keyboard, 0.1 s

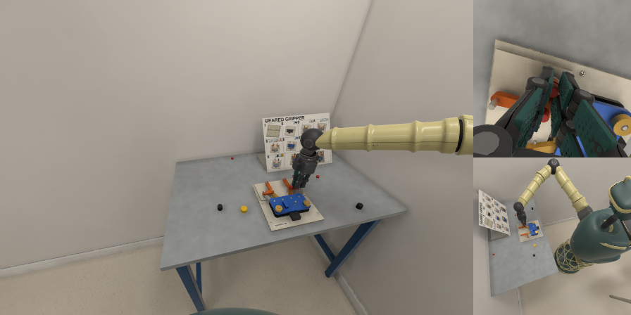R 289 516 537, 0 100 0, 22 0 -98, 10. Base. Camera 576, 0 57 82, 100 0 0

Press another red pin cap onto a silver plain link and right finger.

> f1 z24
